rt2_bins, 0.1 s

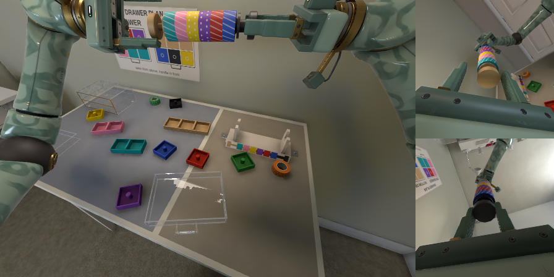R 587 -17 338, 3 100 1, -100 3 -1, 38. L 591 162 340, -2 -100 0, -53 1 -85, 67. Base. Head 8 45. Camera 247 12 389, 70 10 -70, 14 -99 0

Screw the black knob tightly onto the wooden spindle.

0 128 128 128 127 86 127 187 128 128 128 128 170 128 101 128 128 128 128 128
